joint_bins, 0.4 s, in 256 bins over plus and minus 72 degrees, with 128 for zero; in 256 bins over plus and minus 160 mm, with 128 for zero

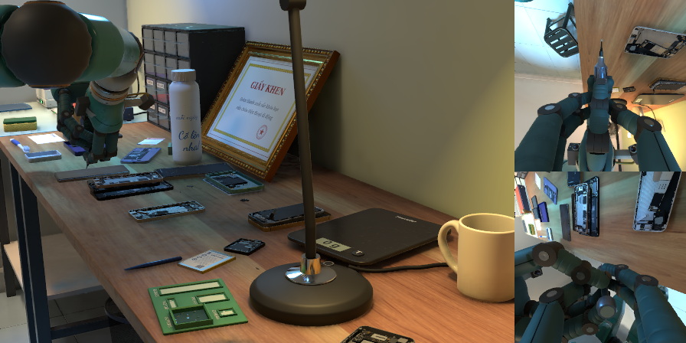R joints 98 74 -71 117 116 -48 139, 446 -51 136, -6 68 -73, 7 -73 -68, 4, tips 0 -11 145, 12 10 146, -12 11 146. L joints 89 51 -52 117 -96 59 87, 449 -65 157, 7 -71 -70, 100 10 0, 9, tips 0 12 146, 12 -15 146, -12 -13 147. Torso joints 384. Base. Camera 172 -1256 391, 43 87 -25, 90 -45 -2

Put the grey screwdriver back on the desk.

128 128 128 128 128 128 128 0 128 128 128 128 128 128 128 128 128 128 128 128 128 128 128 128 0 128 125 127 128 130 128 128 131 127 128 128 128 128
